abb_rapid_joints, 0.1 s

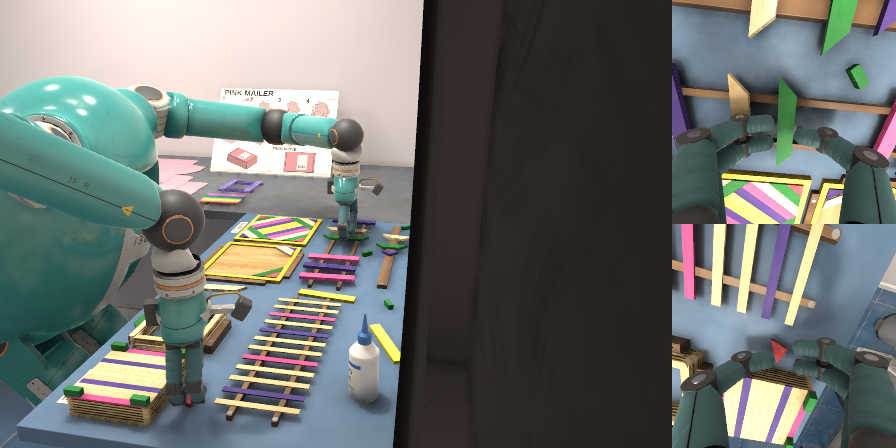R joints 65 123 -62 126 102 -57 108, 340 -449 826, 1 0 -100, 12 -99 0, 17, tips 0 -18 129, 12 16 131, -12 16 130. L joints 94 48 -59 90 -101 96 -39, 552 124 816, 0 1 -100, -15 -99 -1, 20, tips 0 19 129, 12 -18 131, -12 -18 131. Torso joints 386. Base. Camera 522 -1040 1272, 1 94 -34, 100 -1 0
T_ROB_R: MoveAbsJ [64.7,122.6,-62.4,126.3,102.3,-57.3,108.2], vmax, fine, tool0;
T_ROB_R: g_MoveTo 17.1;
T_ROB_R: Set_thumb [0.0,-17.9,129.5];
T_ROB_R: Set_index [11.5,16.2,130.6];
T_ROB_R: Set_middle [-11.5,16.4,130.5];
T_ROB_L: MoveAbsJ [94.4,48.3,-58.7,89.8,-100.8,96.2,-39.0], vmax, fine, tool0;
T_ROB_L: g_MoveTo 19.8;
T_ROB_L: Set_thumb [0.0,19.0,129.1];
T_ROB_L: Set_index [11.5,-17.9,130.6];
T_ROB_L: Set_middle [-11.5,-17.9,130.6];
Set_torso [385.9];
Set_base [0.0,0.0,0.0];

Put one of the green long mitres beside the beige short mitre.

T_ROB_R: g_MoveTo 17.5;
T_ROB_R: Set_thumb [0.0,-17.7,129.4];
T_ROB_R: Set_index [11.5,16.2,130.5];
T_ROB_R: Set_middle [-11.5,16.5,130.4];
T_ROB_L: MoveAbsJ [94.0,48.2,-58.9,89.7,-101.1,95.7,-39.1], vmax, fine, tool0;
T_ROB_L: Set_thumb [0.0,19.7,129.2];
T_ROB_L: Set_index [11.5,-17.7,130.9];
T_ROB_L: Set_middle [-11.5,-17.7,130.9];
Set_base [-0.1,-0.1,0.0];
